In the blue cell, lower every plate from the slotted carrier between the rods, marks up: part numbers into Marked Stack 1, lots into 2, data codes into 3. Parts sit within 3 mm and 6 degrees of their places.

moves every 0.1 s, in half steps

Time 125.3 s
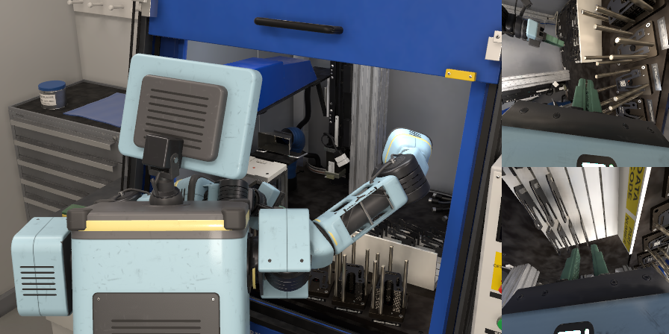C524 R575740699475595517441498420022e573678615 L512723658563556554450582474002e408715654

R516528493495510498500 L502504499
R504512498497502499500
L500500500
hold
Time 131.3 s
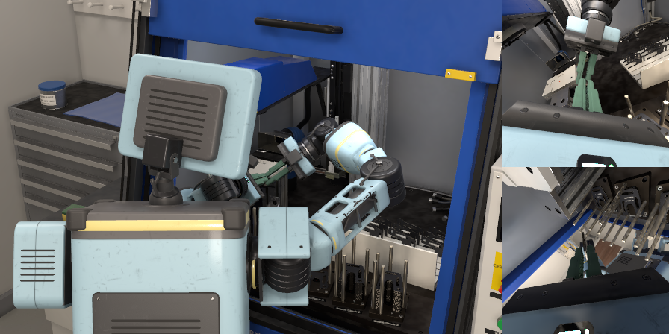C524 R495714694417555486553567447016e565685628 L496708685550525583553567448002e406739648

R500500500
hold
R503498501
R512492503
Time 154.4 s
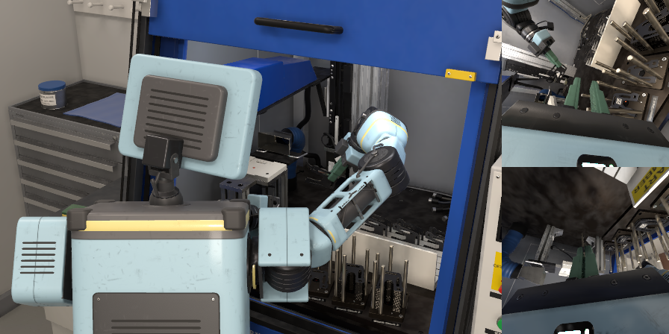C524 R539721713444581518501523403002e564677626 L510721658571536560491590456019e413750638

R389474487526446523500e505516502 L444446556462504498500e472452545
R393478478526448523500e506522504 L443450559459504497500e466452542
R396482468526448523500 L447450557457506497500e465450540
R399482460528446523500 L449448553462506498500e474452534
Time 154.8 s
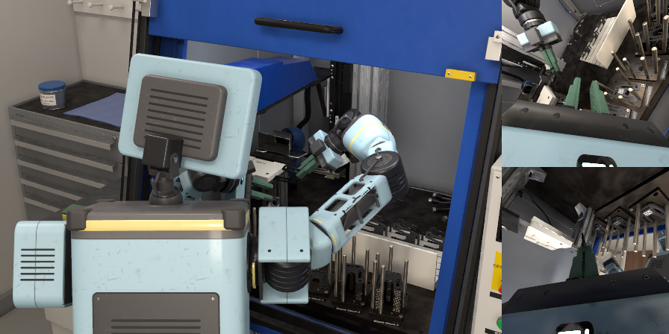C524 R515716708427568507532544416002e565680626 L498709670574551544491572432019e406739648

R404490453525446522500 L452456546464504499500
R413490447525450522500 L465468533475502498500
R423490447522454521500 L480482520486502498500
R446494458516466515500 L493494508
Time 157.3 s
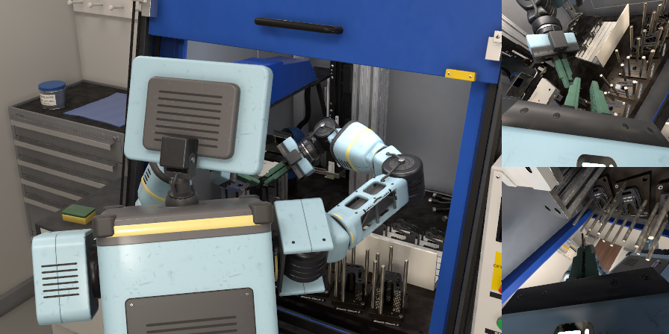C524 R494714694417555486553566447002e578686634 L492704677575557534490560421019e405732642

R507500497500502500500 L505500496 B500496507
hold
hold
hold
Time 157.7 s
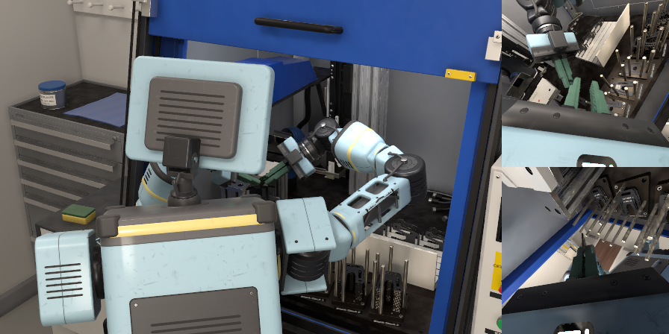C524 R495714694418555486553566447002e579686635 L492704677575557534490560421019e405732642

hold
hold
hold
hold
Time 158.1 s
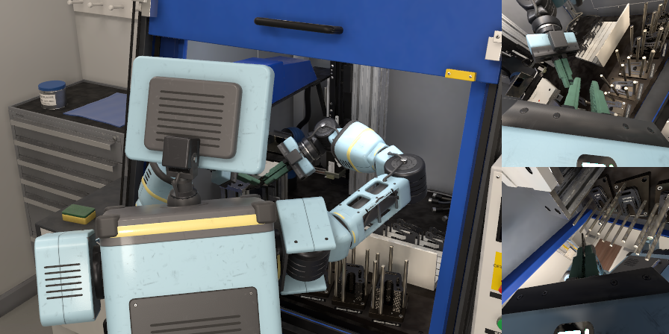C524 R495714694418555486553566447002e579686635 L492704677575557534490560421019e405732642

L502502504503492497500e488500503
L506504508505480491500e479502503
L510508517508464483500e490518493
L512510521513452476500
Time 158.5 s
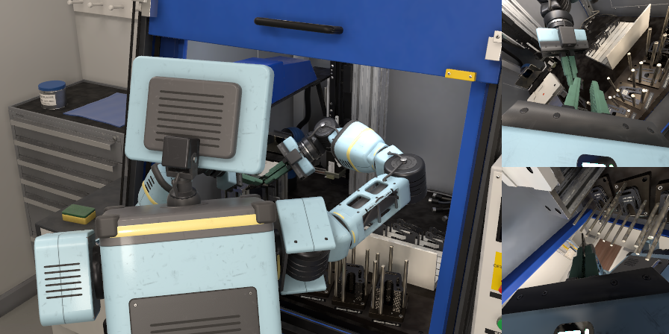C524 R495714694418555486553566447002e579686635 L493705680571548551511564424019e403734642

L512514523516444473500
L512512523518444472500
L510508517516454477500e523524483
L505506511512466483481e509504496
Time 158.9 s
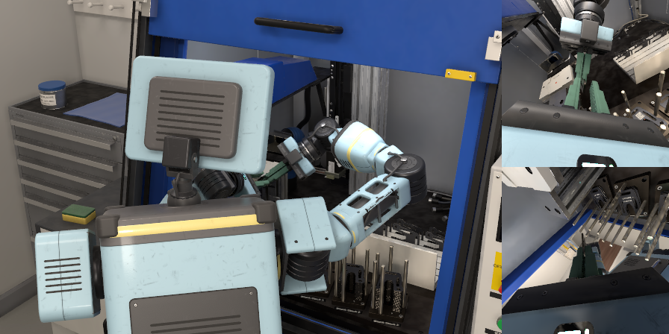C524 R495714694417555486553566447002e579686635 L496707684554529579548567443018e408742637

L501502506507480490500e503496501
hold
hold
R498498501500502500520
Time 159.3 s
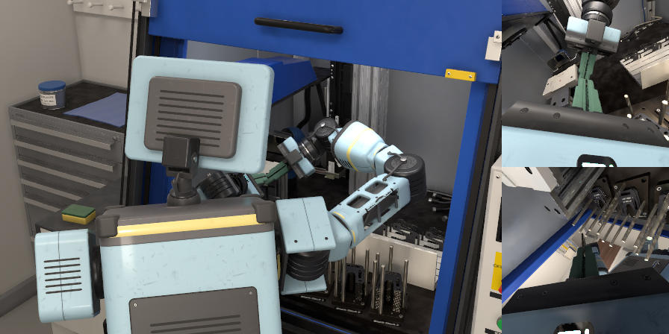C524 R495714694418555486553566447003e579686635 L496707684550526583553566447002e408741637

hold
R500500500 L501500502500500500500
hold
R503500501
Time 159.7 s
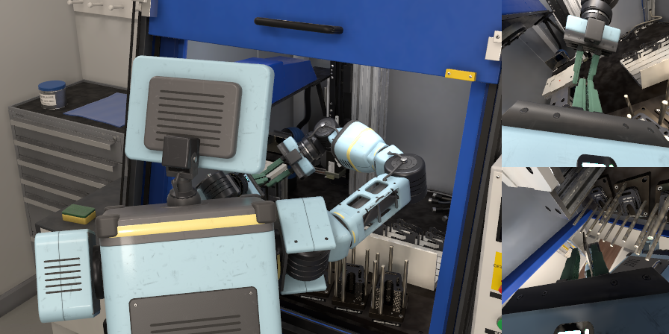C524 R495714694418555486553566447022e579686635 L496708684550526583553566447002e408741637

R512492503
R529486507499502498500
R552490518495510494500 L496502500502502505500
R571500532492520486500 L491504500505504511500
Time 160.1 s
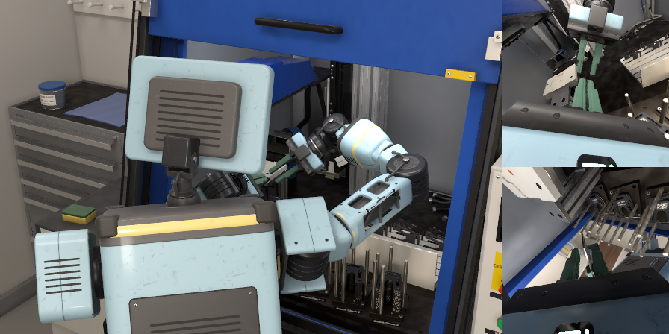C524 R503712697419557489552563443022e580685633 L495708684550526582551568447002e408741637

R584518545488532477500 L480510500508508523500
R590536554484540470500 L470516501511512534500
R595544551483544466500 L461520500513514543500
R603544544484546464500e504496494 L459520501514516546500
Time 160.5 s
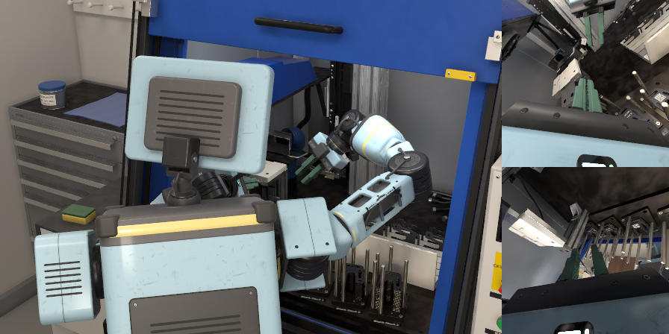C524 R523719708432574504544544422022e581683632 L488711685550533580526583450002e399738640

R610544536484548464500e505494491 L461520500514516546500
R614544530483548466500e502492495 L461520500514516546500
R617538522483546466500e500490496 L459520501514516546500
R620538514482546464500e500494496 L457522502514516546500
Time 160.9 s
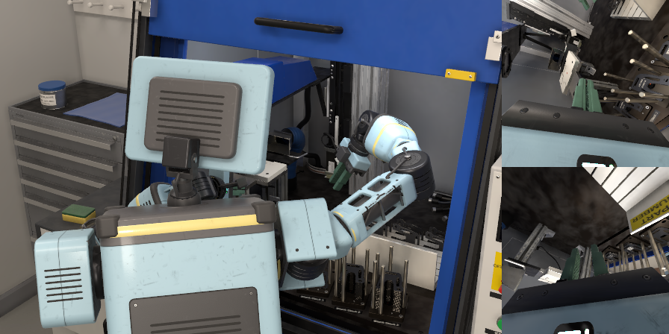C524 R548728714456589512522524405022e582682630 L479716685547541579490591459002e387731643

R622534504484546464500 L457520502514516546500
R625534494484546464500 L459522501514516546500
R624528484482548464500 L463520501513514543500
R621524476482548464500 L468522501512512536500
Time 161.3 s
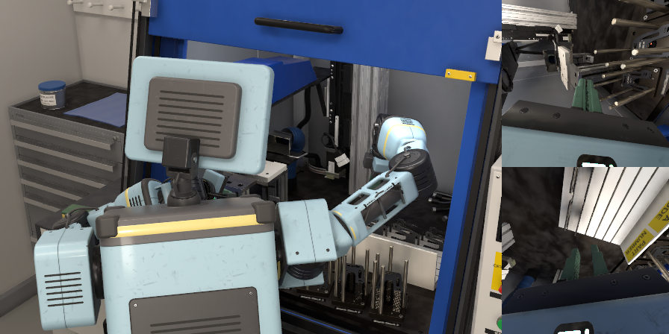C524 R574735712485598510492509401022e582680629 L471720685541547578457585471002e377723644

R619522468482546464500 L478520501506508524500
R616518461482546464500 L489516500503504512500
R611516454482546464500 L496510500
R606514448482546464500e504504494
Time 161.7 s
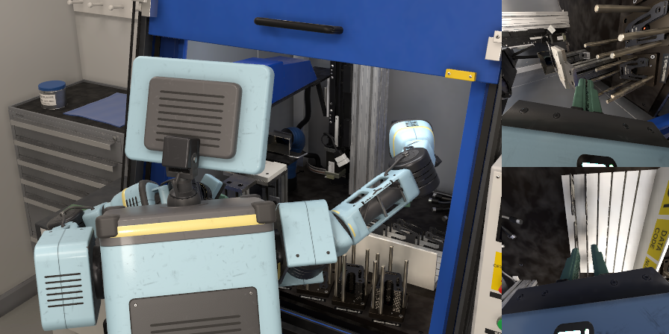C524 R599739703512599497460502409022e582679628 L468723685539549578449582474002e374722644

R595516444483544466500
R581520446484538470500
R556524459488526477500
R532524474493516485500
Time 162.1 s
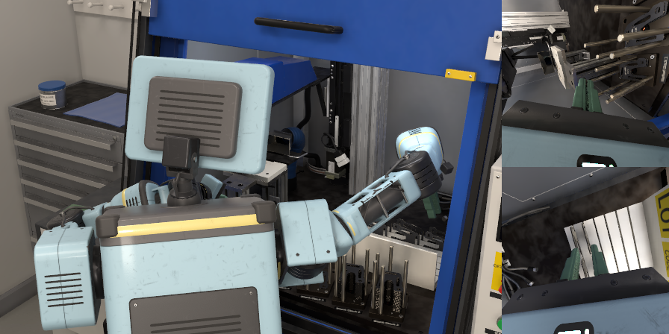C524 R614743693528595483439504421022e583681627 L468724685539549578449582474002e374722644

R513516490
R503506497499502498500
hold
hold
R504508498498496501500 L503500501
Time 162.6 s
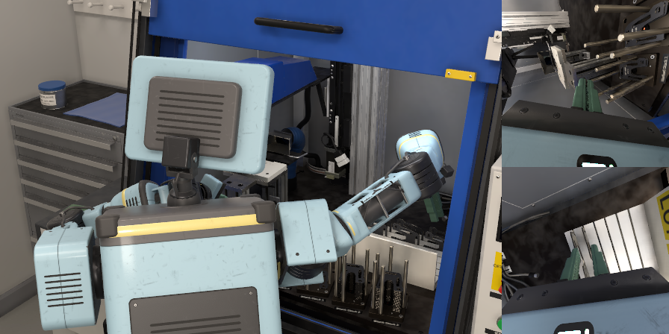C524 R615745692529594482437504422022e584681627 L468723685539549578449582474002e374722644

R508516494497490503500 L503502503
R513530490495486504500 L503512503
R517540488495486502500 L503524501503500501500
R519546489496490502500 L501546502
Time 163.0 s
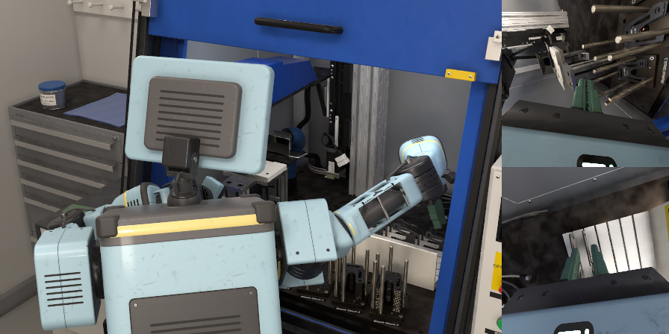C524 R618750691529594481444500417022e585684627 L469726686539548578449582475002e374724643

R517548490498494501500 L501566502501498497500
R515548489 L501582502500496489500
R513546490 L502586504502492479500
R510534493 L502586505501484464500
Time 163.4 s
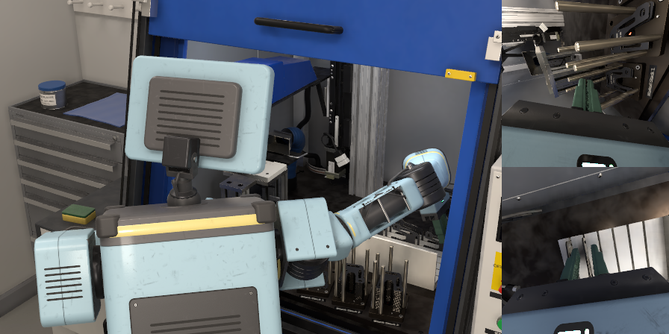C524 R621761688529594481447499415022e586688627 L469743686540545580456586474002e372736639

R507522497 L503580507504480454500
R504512498 L503568507503482457500e501584449
R502506499 L502552505501486469500
L503532503501492482500
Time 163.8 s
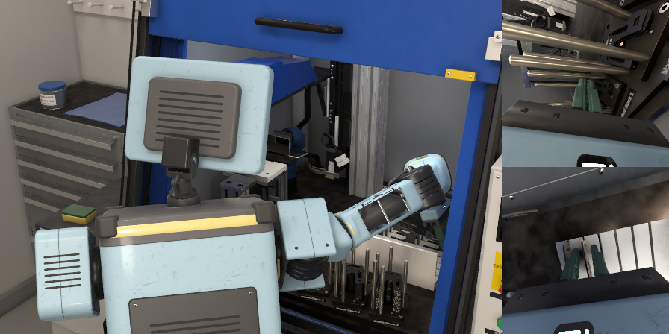C524 R622764688529594481447500415022e586689627 L470757687541532586487595471002e373754628

R502500499500500500478 L503516503500496491514
hold
hold
hold
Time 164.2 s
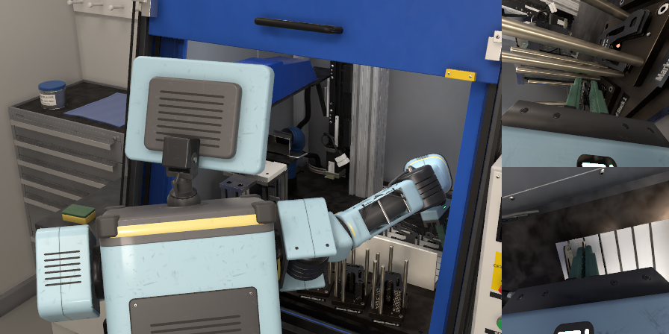C524 R623764688529594481447500415003e586689627 L470760688540530587491595471016e374757626

R500498500 L500500500
R500488500 L502500495
R498470501 L507500486
R498438501 L513496475
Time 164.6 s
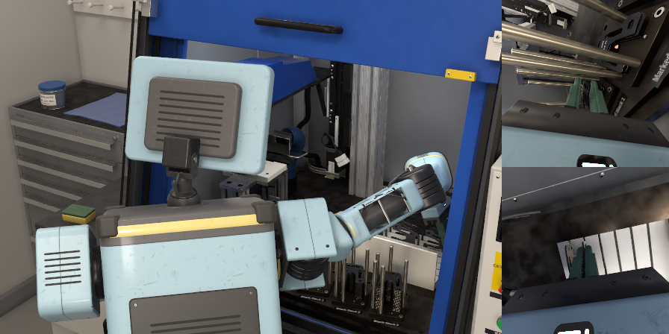C524 R622761688529594481447500415003e586688626 L471760686540530586491595471016e374757626

R498408501501500502500 L514492467
R492392506502496504500e501470487 L507472473
R481392517504490505500 L500446480500500500503
R456410539510478508500 L498414490
